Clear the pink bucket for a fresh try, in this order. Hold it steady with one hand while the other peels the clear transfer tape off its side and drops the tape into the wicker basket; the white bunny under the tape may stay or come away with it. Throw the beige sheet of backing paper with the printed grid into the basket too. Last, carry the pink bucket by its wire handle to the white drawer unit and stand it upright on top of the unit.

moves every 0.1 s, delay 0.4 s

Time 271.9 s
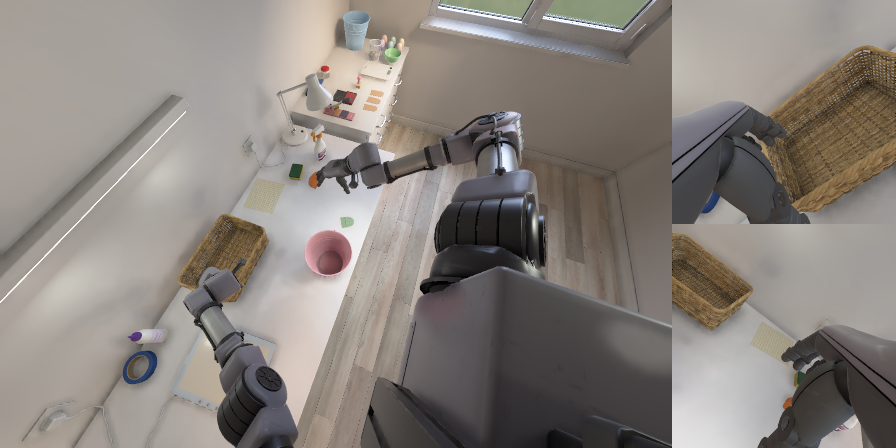C564 R498677375500600500407500536096t515488623i526605624m505606625r484606622l460602603e590589348 L398704292500600500593500464096t515512623i526395624m505394625r484394622l460398603e463619221

hold
L499500500
L495500497502499502500
L487501492504496506500
L480502486506494509500
L473500481509493513500
L469498474512493517500
L470495468514494520500
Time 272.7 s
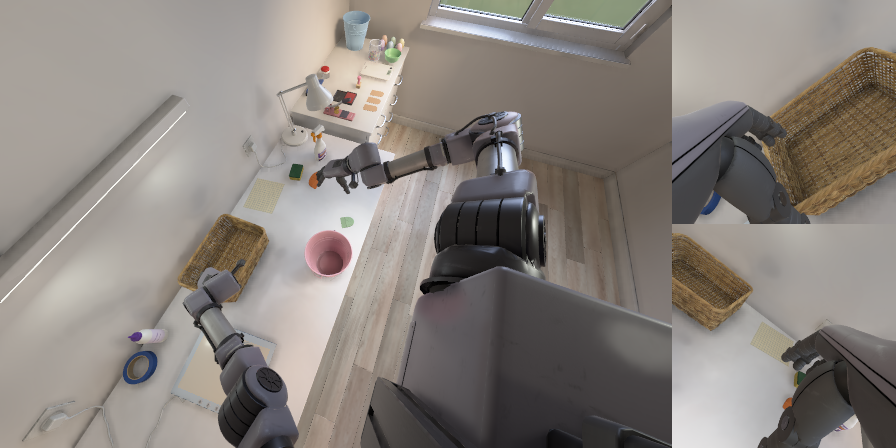C564 R498677375500600500407500536096t515488623i526605624m505606625r484606622l460602603e590589348 L396705290496600503594504466096t515512623i526395624m505394625r484394622l460398603e464621220

L471487466515497523500
L475476467516502526500
L484466473515509528500
L497460482512517527500e523521474
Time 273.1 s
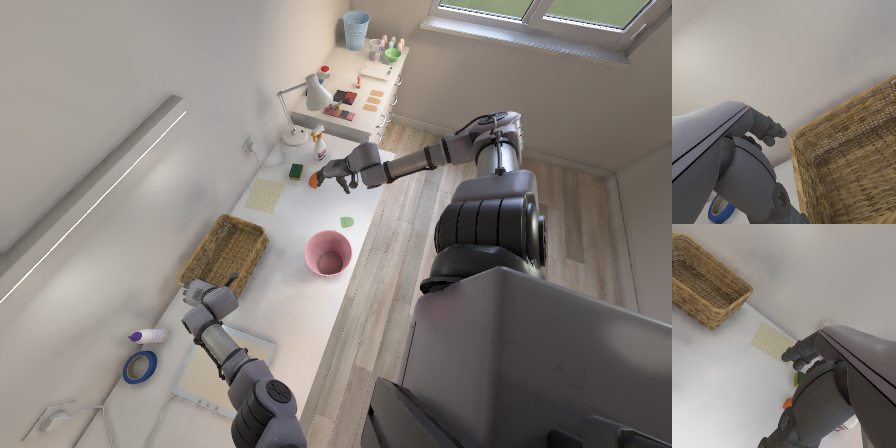C564 R498677375500600500407500536096t515488623i526605624m505606625r484606622l460602603e590589348 L384704282477596515593527476096t515512623i526395624m505394625r484394622l460398603e467627215

L510459489509523526500e523517475
L523465492504527521500
L535474491500530515500
L543486488495531509500
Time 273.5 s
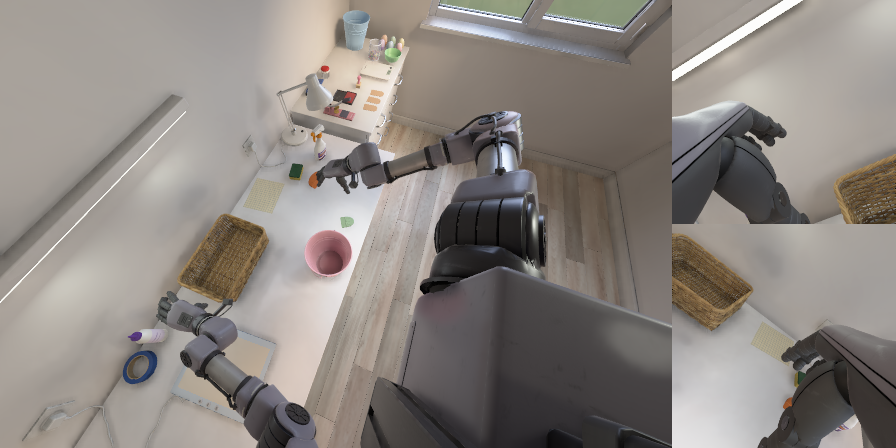C564 R498677375500600500407500536096t515488623i526605624m505606625r484606622l460602603e590589348 L374692271446575538574564480096t515512623i526395624m505394625r484394622l460398603e476637203

L546498484490530504500
L547507478486528500500
L544512473483523496500
L539514470482518494500
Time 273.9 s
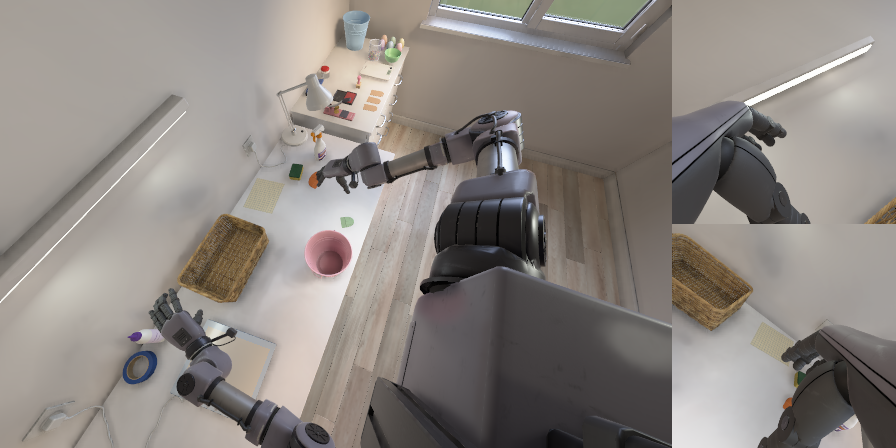C564 R498677375500600500407500536096t515488623i526605624m505606625r484606622l460602603e590589348 L388678267452559565539581456096t515512623i526395624m505394625r484394622l460398603e488645190

L535514469482514493500
L528513470484511493500
L521510474486508494500
L514507480489505495500
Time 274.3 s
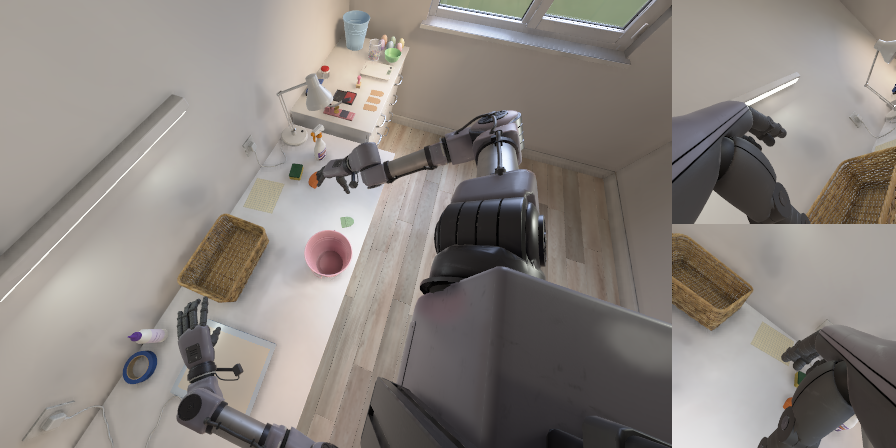C564 R498677375500600500407500536096t515488623i526605624m505606625r484606622l460602603e590589348 L406682258474573564522569431096t515512623i526395624m505394625r484394622l460398603e494647183

L508504489494502497500
L503501496
hold
hold
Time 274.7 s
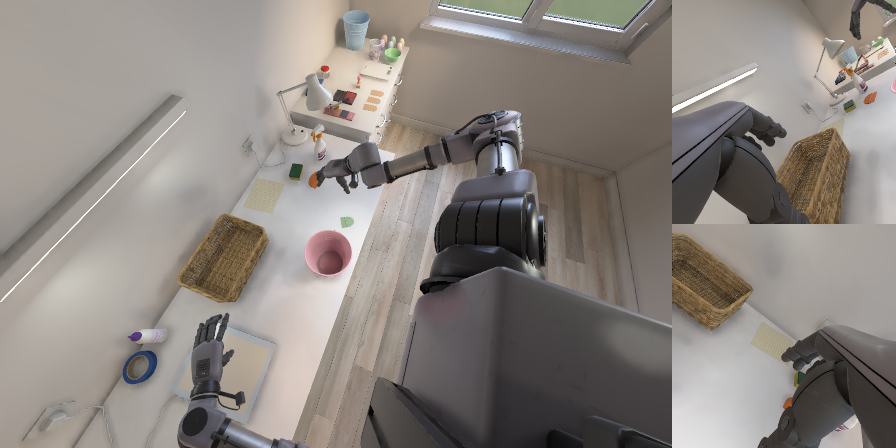C564 R498677375500600500407500536096t515488623i526605624m505606625r484606622l460602603e590589348 L418687244490588547516548414096t515512623i526395624m505394625r484394622l460398603e500649177

hold
Lm500501500
Lm500515500r501508501l500501501
Lm500547485r503538496l504520506
Li500501500m500556465r505563470l511551498
Lm500544453r504555450l512562471
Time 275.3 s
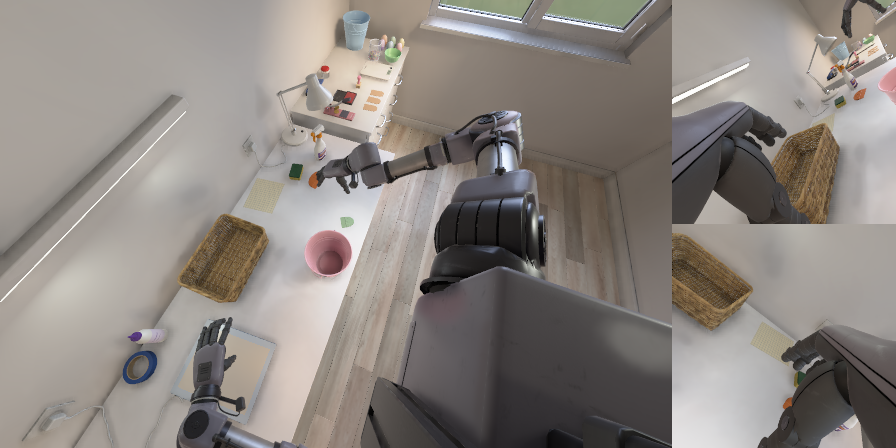C564 R498677375500600500407500536096t515488623i526605624m505606625r484606622l460602603e590589348 L419688243491589546516546413096t515512623i526395624m505394625r484394622l460398603e501649177

Lm500519463r502529453l508542452
Lr500506472l503516461
Lr500500490
Lr500499495l500500495
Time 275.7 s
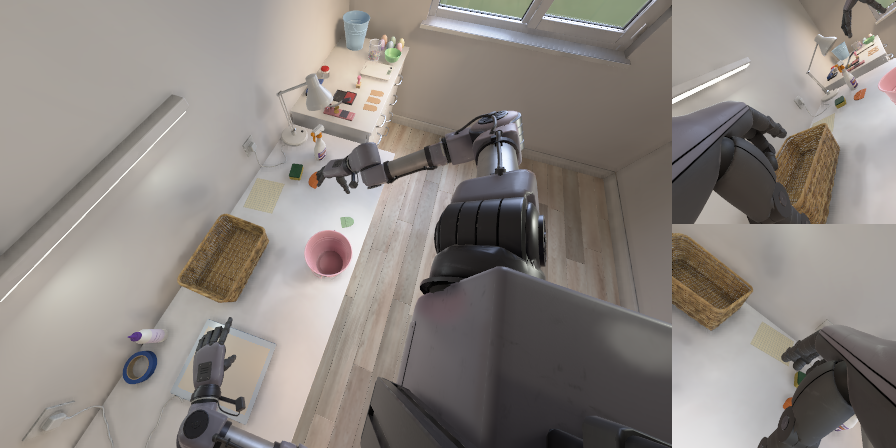C564 R498677375500600500407500536096t515488623i526605624m505606625r484606622l460602603e590589348 L419688243491589546516546413076t515512623i526395625m505446602r488446607l468434608e501649177

R495501490501496501500t500503501i500497501m500497500r500497500l501498501 Lt500497501i499508501m500500499l500499497
R487504472502489502500t500507501i499493501m500493500r501493500l501495503 Lt500493501i499511501l500499497
R479506457502484503500t500510501i499490501m500490500r501490500l502493504 Lt500490501i499513501
R477506452502483504500t500511500i499490500m500489500r501489500l501494503 Lt500489500i499511500
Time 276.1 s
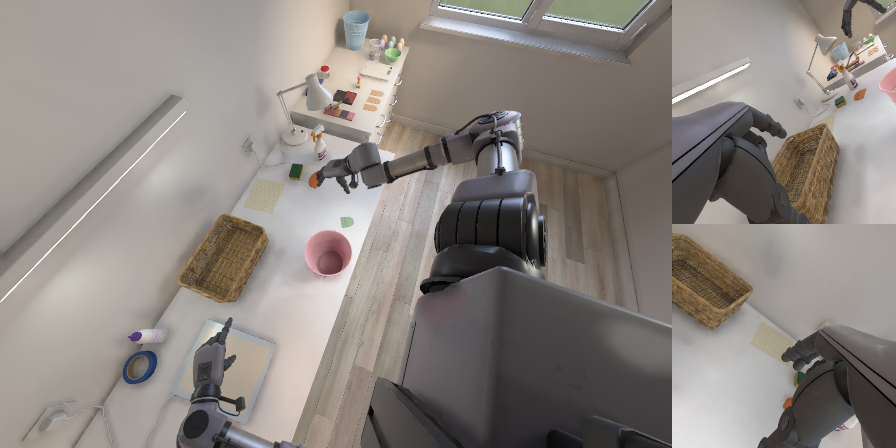C564 R498677375500600500407500536096t515488623i526605624m505606625r484606622l460602603e590589348 L419688243491589546516546413071t515512623i526396624m505456575r489460568l473463562e501649177

R477505453502483504500t500510500i499490500m500489500r501489500l501493503 Lt500490500i499511500
R478505453502482504500t500511500i499490500m500489500r501489500l502493503 Lt500490500i499511500
R477505454502482504500t500511500i499489500m500489500r501489500l502491502 Lt500489500i499511500
R478506454503482504500t500512500i499490500m500489500r501489500l502490501 Lt500488500i499511500
